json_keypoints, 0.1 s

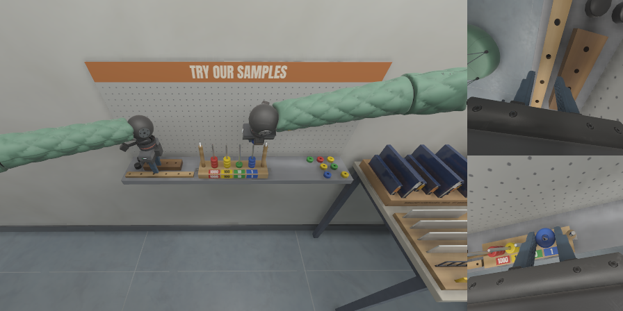R 736 -91 188, 57 -1 -82, -1 -100 0, 31. L 705 329 59, 0 -1 -100, 100 0 0, 34. Base. Head 0 44. Camera 147 3 671, 72 -1 -70, -1 -100 0
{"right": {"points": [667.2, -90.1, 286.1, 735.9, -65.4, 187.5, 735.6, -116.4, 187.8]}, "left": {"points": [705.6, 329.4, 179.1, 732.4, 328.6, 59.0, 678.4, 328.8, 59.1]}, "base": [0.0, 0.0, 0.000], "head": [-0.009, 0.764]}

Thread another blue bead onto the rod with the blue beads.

{"right": {"points": [666.2, -84.8, 281.6, 735.1, -63.1, 183.3, 734.9, -107.2, 183.3]}, "left": {"points": [705.4, 328.9, 179.5, 732.2, 328.0, 59.5, 678.2, 328.3, 59.6]}, "base": [0.1, 0.0, 0.001], "head": [-0.007, 0.763]}
